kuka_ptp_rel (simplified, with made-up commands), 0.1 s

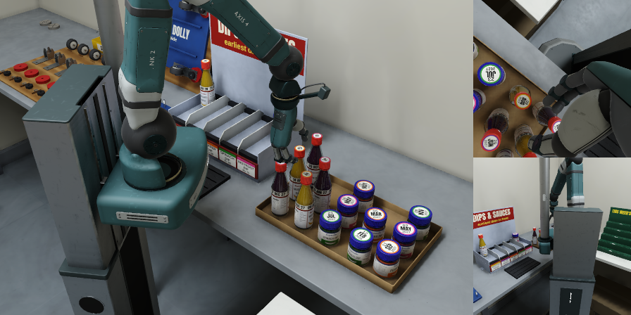R joints -29 2 136 41 156, 367 173 248, 37 49 -79, -47 -64 -61, 42, tips 15 18 124, 24 75 126, 7 75 125. Torso joints 742. Base. Camera 390 -868 963, -14 80 -58, 99 15 -3

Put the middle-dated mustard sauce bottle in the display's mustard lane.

PTP_REL {A1 0.72, A2 1.75, A3 -0.69, A4 -0.65, A5 3.17}
